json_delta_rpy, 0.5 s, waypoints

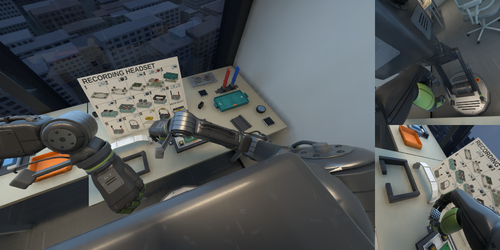R 359 -4 97, 1 0 -100, 76 65 1, 26, tips 15 26 124, 24 68 125, 6 67 125, -10 41 59, -21 40 53. L 168 112 212, 0 -1 -100, 95 33 0, 14, tips 15 -26 124, 15 -67 125, 6 -44 74, -10 -40 66, -22 -39 59. Base. Head -20 58. Camera 87 -22 623, 50 -18 -85, -34 -94 0

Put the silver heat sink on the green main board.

{"right": {"position": {"x": 13.2, "y": -118.8, "z": -26.3}, "rotation": {"roll": 0.0, "pitch": 0.2, "yaw": -35.9}, "grip": 0.12, "thumb": {"thumb_x": 0.9, "thumb_y": 9.3, "thumb_z": -2.5}, "index": {"index_x": -1.0, "index_y": -3.6, "index_z": -0.6}, "middle": {"middle_x": 0.4, "middle_y": -4.5, "middle_z": -1.0}, "ring": {"ring_x": -0.1, "ring_y": 0.3, "ring_z": -0.8}, "little": {"little_x": -0.5, "little_y": 1.4, "little_z": -2.0}}, "left": {"position": {"x": -0.1, "y": -1.3, "z": 0.1}, "rotation": {"roll": 0.1, "pitch": 0.0, "yaw": 0.0}, "thumb": {"thumb_x": 0.1, "thumb_y": 0.6, "thumb_z": 0.1}, "index": {"index_x": -0.2, "index_y": 0.3, "index_z": 0.0}, "middle": {"middle_x": -0.1, "middle_y": -0.1, "middle_z": 0.3}, "ring": {"ring_x": -0.1, "ring_y": 0.0, "ring_z": 0.0}, "little": {"little_x": 0.3, "little_y": 0.0, "little_z": 0.2}}, "base": {"forward": 0.1, "left": -0.2, "turn_left": 0.0}, "head": {"pan": 0.7, "tilt": -0.7}}
